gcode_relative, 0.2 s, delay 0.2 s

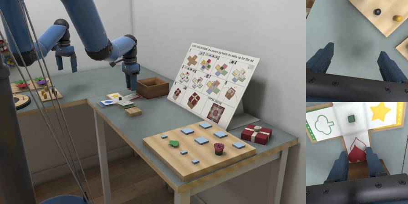R 518 34 60, 0 0 -100, 24 97 0, 39. L 360 373 128, 0 0 -100, -25 97 0, 94. Base. Camera -368 -1041 533, 64 67 -37, 71 -70 -3

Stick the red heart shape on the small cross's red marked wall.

T1 G91 G1 X-0.4 Y1.1 Z-17.2 A0.0 B0.0 C0.6 S36.5
